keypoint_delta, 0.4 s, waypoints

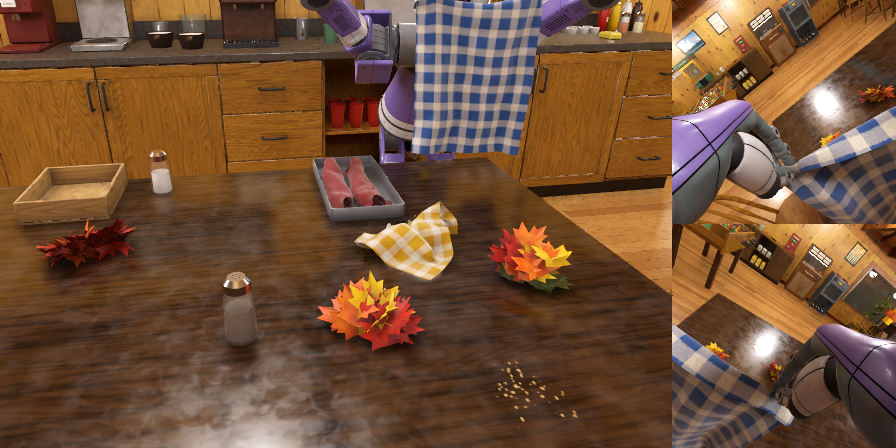R 192 45 1161, 0 99 -17, 2 -17 -98, 0, tips 15 48 121, 21 56 125, 4 51 123, -13 50 122. L 412 46 1164, 0 99 -17, -2 17 99, 0, tips 15 -44 122, 21 -56 125, 5 -55 123, -13 -54 122. Base. Camera 1258, 0 44 90, 100 0 0

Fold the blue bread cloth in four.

R500500499500501502500501502t502509496i499488495m500499499r500500500 L500501500t502487494i499508496m500503499r500499500 B500500500
